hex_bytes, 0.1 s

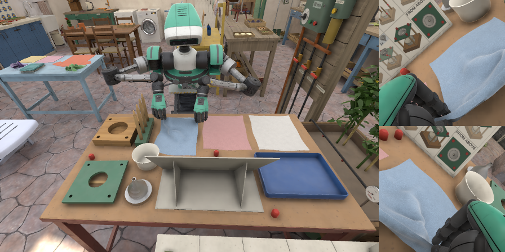R -164 601 818, 2 100 4, 7 4 -100, 0, tips 16 38 125, 20 51 126, 4 48 126, -12 47 121, -28 49 109. L 25 625 812, -3 100 4, 16 -4 99, 0, tips 15 -39 124, 21 -51 126, 4 -48 126, -12 -47 122, -28 -49 110. Base. Camera 696, -2 63 77, 100 3 0

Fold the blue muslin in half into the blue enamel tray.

80B7B284C819801800FFF8008008008008008008008008008008008008008008008048398327F37FD7FFFFF800800800800800800800800800800800800800800800800800800
